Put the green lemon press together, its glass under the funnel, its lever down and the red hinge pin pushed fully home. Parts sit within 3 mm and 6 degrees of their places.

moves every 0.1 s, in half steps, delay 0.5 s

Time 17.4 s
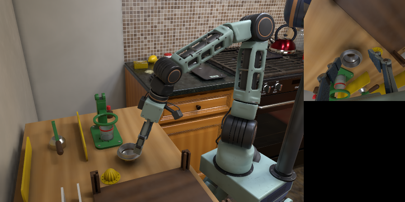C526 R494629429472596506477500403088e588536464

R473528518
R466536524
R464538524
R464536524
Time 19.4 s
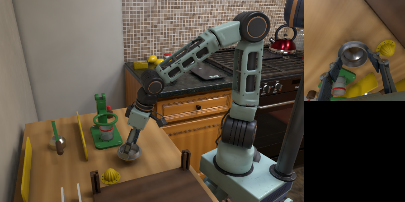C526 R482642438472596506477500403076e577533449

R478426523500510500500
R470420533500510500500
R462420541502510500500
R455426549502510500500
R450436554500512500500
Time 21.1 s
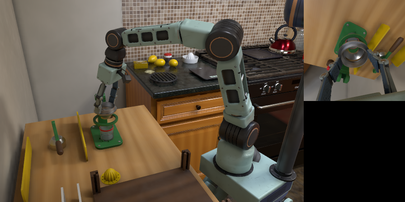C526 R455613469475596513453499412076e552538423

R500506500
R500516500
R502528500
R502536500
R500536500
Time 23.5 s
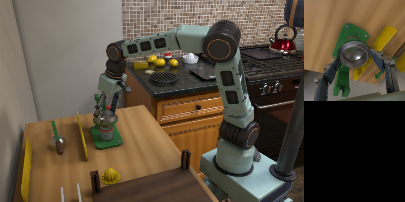C526 R455623469475596513453500412092e550539422

R519506428
R519516416500498500500e532492514
R515526409500498502500e523496501
R512532405500498502500e513500485
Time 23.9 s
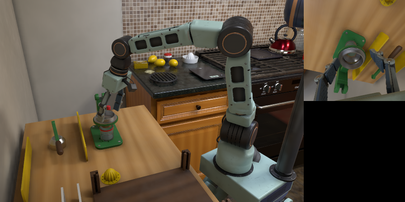C526 R460618461474596513455499411092e559536424

R510538404500496500500e505504468
R511544408500496500500e500508453
R510544412e499510449
R507536421500498500500
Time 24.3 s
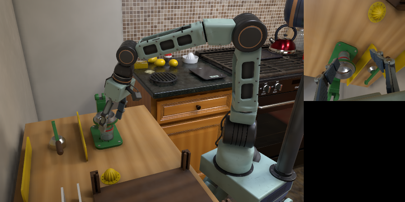C526 R464620445473595513456500410092e568534428

R505528440500498500500
R504518462
R502508483498498500500
hold
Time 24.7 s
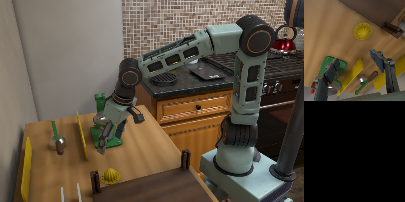C526 R467629424472595513458500409092e569534421

hold
R500512500500500500464
R500526500
R500540500
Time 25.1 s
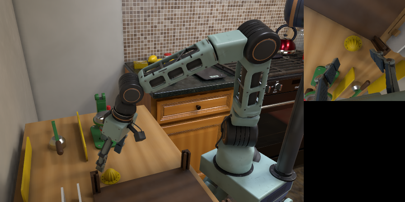C526 R468634413472595514458501409092e569537412

R500548502
R502542500
R502526500
R500512500
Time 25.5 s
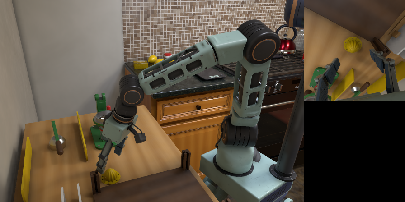C526 R468635413472595513459500409092e569537412

hold
R500500500
hold
R500500500500500500475
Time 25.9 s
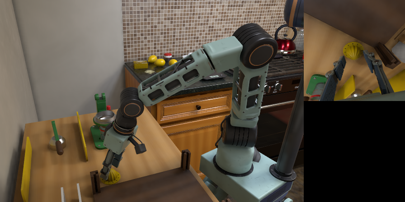C526 R468645413472595513459501409056e566539408

hold
hold
hold
hold
hold
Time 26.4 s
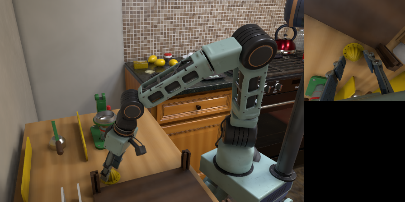C526 R468646413472595513459500409056e565539407

R500496502500500500492
R499482504500502500500
R496466511500504500500
R492448528500506500500
R490434549500506500500
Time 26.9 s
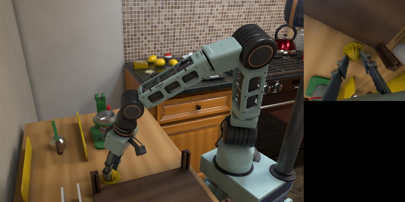C526 R468646413472595513459500409038e565539407

R487428562500506500500
R482430569
R482432576500504500500
R482434578500504500500
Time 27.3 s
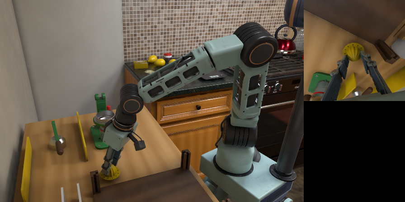C526 R467641415472595514457500410038e566538409

R481438582500506500500
R479448582502506500500
R478460589502508500500
R477472593502510500500
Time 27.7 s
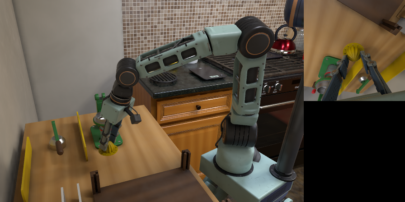C526 R464625428472595514454500411038e568535418

R478490589500508500500
R479504584500506502500
R483510563e463512492
R488508539e474510491
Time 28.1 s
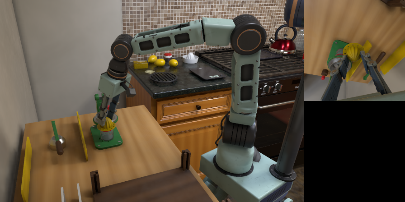C526 R460613447473595515450500413038e566534424

R494504518e487504497
Re498500500
hold
hold
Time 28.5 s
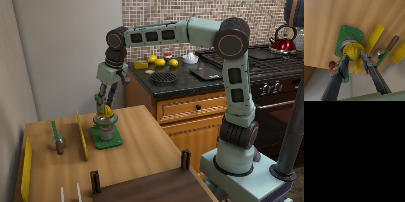C526 R456611466474595516445499416038e556537422

R500510502
R502522502
R500530500
R500532498
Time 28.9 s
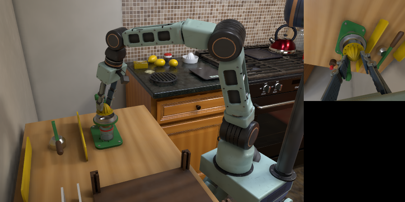C526 R455612469474595517445499416038e553538421

R500528500
R500518500
R500508498
hold
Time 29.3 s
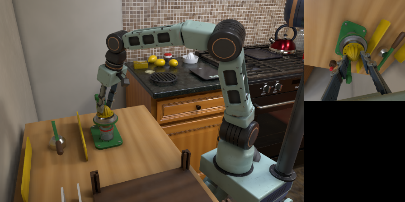C526 R455615469474595517445499416038e553538421

hold
R500500500500502500510
R500500500500502500507
hold
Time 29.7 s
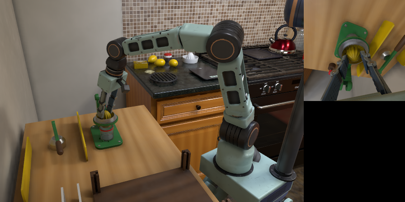C526 R455620469474595517445500416038e551539420

hold
hold
hold
R500482500
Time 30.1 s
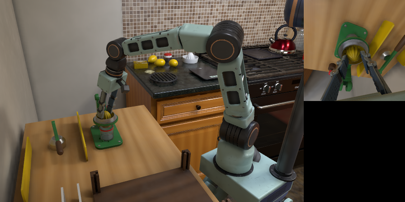C526 R455620469474595517445500417042e551539420

R500462500
R494450499500504500500
R484450499502508500500
R466462495502512500500
R450478488500516502500
R437498485502520502500
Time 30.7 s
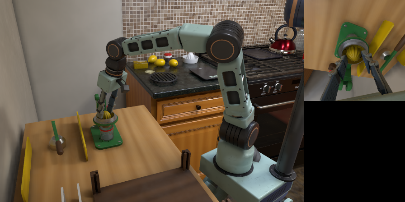C526 R455619469474595517445500417045e552539420

R428512481502522502500
R417528475502524502500
R412538474503526503500
R410546471503526503500
